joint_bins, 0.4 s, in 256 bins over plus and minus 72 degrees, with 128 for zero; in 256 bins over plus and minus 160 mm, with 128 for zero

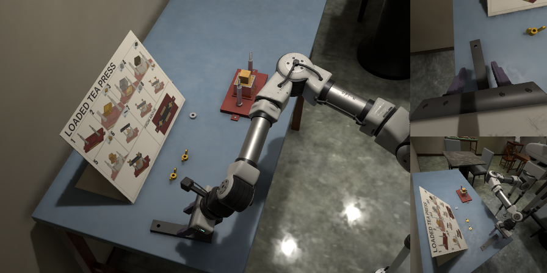R joints 13 98 -96 113 -122 79 89, 699 354 65, 57 18 -80, 30 -95 0, 56. Torso joints 567. Base. Camera 315 787 1127, 35 -51 -78, -86 -51 -6

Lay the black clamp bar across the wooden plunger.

128 128 128 128 128 128 128 129 128 128 128 128
